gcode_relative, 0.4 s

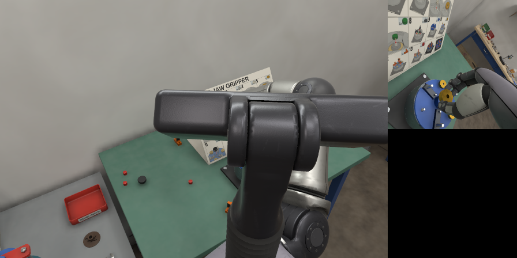R 458 -402 1047, -1 0 -100, -10 -100 0, 18, tips 13 23 104, 20 55 105, 4 54 105, -8 36 47. Base. Camera -65 153 1721, 64 -43 -64, -60 -80 -5

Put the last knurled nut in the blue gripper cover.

G91 G1 X-0.5 Y-0.1 Z0.2 A0.0 B0.0 C0.0 S3.4
M100 (base) -6.3 20.6 -6.9
